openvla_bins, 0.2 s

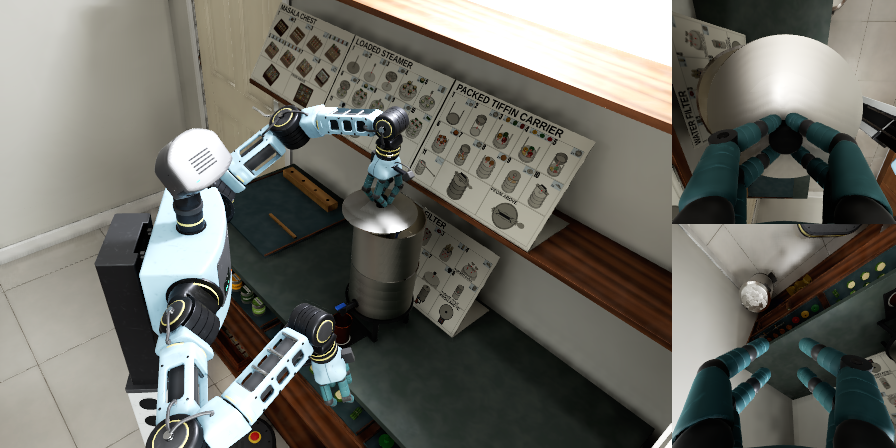R 10 354 1139, 25 75 62, -7 -62 78, 30, tips 19 -23 131, 19 23 131, -19 23 131, -19 -23 131. L 121 -70 1412, -5 78 62, -77 37 -52, 3, tips 21 9 128, 19 -11 129, -19 -11 130, -19 15 130. Base. Camera 1317, 5 -78 -62

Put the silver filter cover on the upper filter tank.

128 128 128 128 128 128 69 128 128 128 128 128 128 128 128 128 128 128 128 133 129 136 128 128 128 0 128 128 128 128 128 128 128 128 128 128 128 128 128 128 128
